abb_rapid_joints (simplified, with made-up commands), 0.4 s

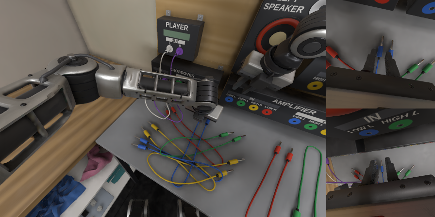R joints 108 68 -104 123 79 -73 85, 446 -259 970, 41 4 -91, -41 -88 -23, 23. L joints 82 -4 -101 86 56 -67 67, 433 -158 842, 40 -26 -88, -55 -84 0, 23. Torso joints 372. Base. Head 0 49. Camera 118 0 1242, 66 0 -75, 0 -100 0
T_ROB_R: MoveAbsJ [108.4,67.7,-103.8,122.8,78.8,-73.2,84.5], v10, fine, tool0;
T_ROB_R: g_MoveTo 23.0;
T_ROB_L: MoveAbsJ [81.7,-4.4,-100.5,86.4,55.8,-66.7,66.9], v10, fine, tool0;
T_ROB_L: g_MoveTo 23.0;
Set_torso [371.8];
Set_base [0.0,0.0,0.0];
Set_head [0.0,49.0];

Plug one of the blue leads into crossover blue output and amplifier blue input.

T_ROB_L: MoveAbsJ [78.7,-5.4,-102.0,82.7,53.9,-64.6,66.6], v80, fine, tool0;
Set_base [0.1,-0.1,0.0];
